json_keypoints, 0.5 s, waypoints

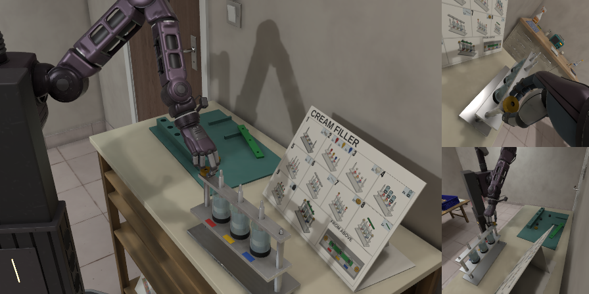R -116 -513 199, 0 0 -100, -83 -56 0, 30, tips 13 18 105, 20 61 106, 6 61 106, -9 34 55, -18 33 50. Base. Camera -1102 -491 862, 85 -5 -52, -7 -100 -1
{"arm": {"points": [-115.1, -513.7, 319.0, -95.0, -499.1, 198.9, -136.3, -527.3, 199.0], "thumb": [12.9, 18.1, 104.8], "index": [20.3, 60.6, 105.5], "middle": [5.7, 60.9, 105.5], "ring": [-8.6, 33.6, 55.1], "little": [-18.0, 32.8, 49.9]}, "base": [0.0, 0.0, 0.000]}

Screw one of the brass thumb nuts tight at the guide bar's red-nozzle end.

{"arm": {"points": [-116.0, -514.8, 318.9, -120.4, -490.7, 198.8, -112.5, -540.0, 199.0], "thumb": [13.0, 17.8, 104.9], "index": [21.0, 60.4, 105.5], "middle": [5.7, 60.8, 105.5], "ring": [-8.6, 33.6, 54.9], "little": [-17.3, 32.8, 49.4]}}
